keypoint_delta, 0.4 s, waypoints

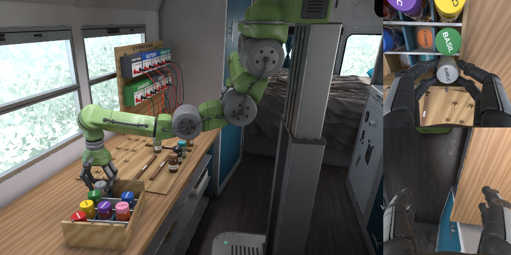R 252 465 1634, 0 100 0, -99 0 12, 126, tips 18 -74 147, 18 74 147, -18 74 147, -18 -74 147. L -321 547 830, 0 100 1, -100 0 8, 36, tips 18 26 146, 18 -26 146, -18 -26 146, -18 27 146. Base. Camera 634, 0 37 93, 100 0 0

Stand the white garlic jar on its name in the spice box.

R500500500r500500500 L509466509t500500500i500500500m500501500r500499500 B500500500
